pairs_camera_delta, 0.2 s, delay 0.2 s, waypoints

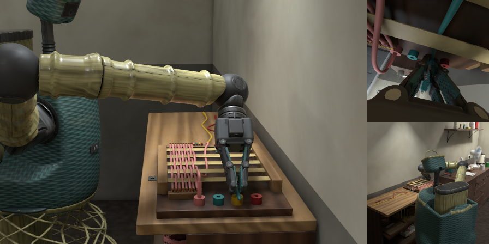R 114 130 967, 2 87 -49, 100 -1 2, 8. Base. Camera 432, 0 -97 -26

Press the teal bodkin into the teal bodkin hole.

position x=-3 y=-17 z=-11 rotation rx=+19.0 ry=+0.0 rz=+0.1 grip=-7 | base forward=+0 left=+0 turn_left=+0.0
